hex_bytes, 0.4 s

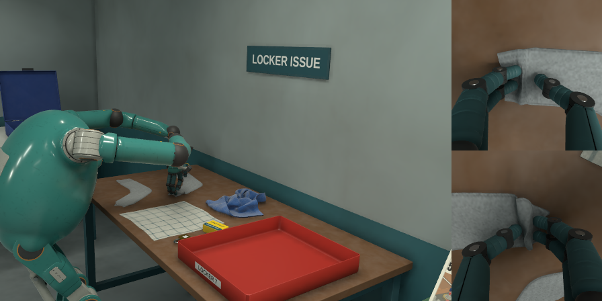R -214 654 1949, -1 100 -1, -42 -1 -91, 14, tips 0 -15 145, 12 16 147, -12 16 147. L -203 652 2235, 22 96 19, 44 8 -89, 20, tips 0 19 145, 12 -15 147, -12 -20 147. Base. Camera 1472, 1 23 97, 100 -3 0

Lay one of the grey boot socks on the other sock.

8027BB802800800800FF480083D8078007B67FF8007B77FF8068437FA800800800F1A8007BE7FC80084980180083A7F6800800800
